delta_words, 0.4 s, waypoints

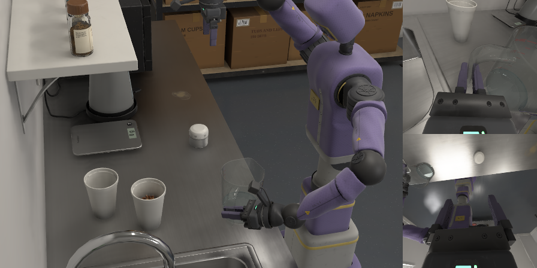R 39 696 1514, 0 100 0, -23 0 97, 68. L 92 1026 1140, -90 26 34, 35 -1 94, 10. Camera 1106, 1 56 83, 100 -2 0

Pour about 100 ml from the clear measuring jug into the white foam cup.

R right 0 tipaway 0 L left 14 up 33 near 20 tipaway 2 ccw 4 tipright 1 close 10
